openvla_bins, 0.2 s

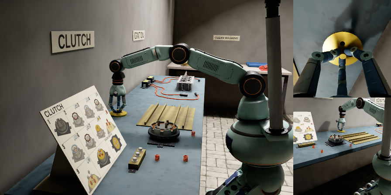R -162 72 1609, -2 97 24, -85 -14 50, 10, tips 0 -11 146, 12 7 146, -12 7 146. Base. Camera 476, 3 -97 -24

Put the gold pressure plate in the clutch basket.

128 127 128 128 128 128 38 128 128 128 128 128 128 128 128 128 128 128 128
